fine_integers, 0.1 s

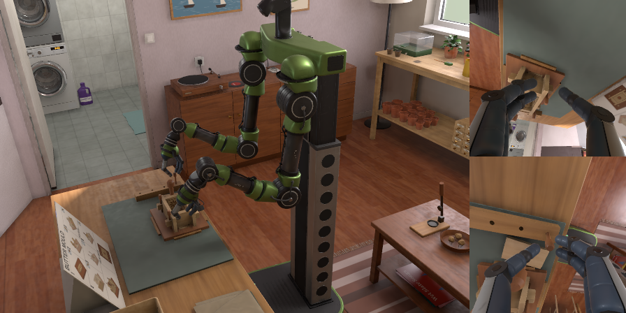R 474 -304 947, -5 -1 -100, -92 -40 6, 23, tips 0 -20 145, 12 20 147, -12 19 147. L 519 136 1002, 13 -37 -92, 93 38 -3, 33, tips 0 26 146, 12 -25 146, -12 -25 147. Base. Camera 746 1570 1996, -26 -84 -47, -94 32 -5
47404,-30425,94704,25899,-17041,-601,2295,0,-2050,14505,1152,1962,14650,-1151,1949,14675,51910,13596,100233,15547,23271,-3510,3335,0,2588,14550,1151,-2462,14620,-1151,-2452,14664,0,0,0

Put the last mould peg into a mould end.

47408,-30446,94115,25877,-17032,-532,2344,0,-2058,14501,1152,1932,14633,-1152,1925,14672,51906,13621,100233,15548,23271,-3507,3332,0,2545,14559,1151,-2474,14614,-1152,-2464,14658,8,-4,0
